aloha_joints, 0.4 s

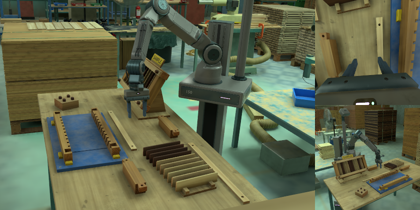R joints 56 49 40 106 -38 36 -40, 528 -205 107, 9 10 -99, 69 -72 -1, 62. Torso joints 613. Base. Camera 1965 477 754, -87 -35 -35, -39 92 4
[0.982, 0.862, 0.692, 1.846, -0.665, 0.633, -0.701, 0.56, 0.613, 0.000, 0.000, 0.000]

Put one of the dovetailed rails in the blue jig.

[0.826, 0.684, 0.600, 2.146, -0.709, 0.493, -0.464, 0.56, 0.613, 0.000, 0.000, 0.000]
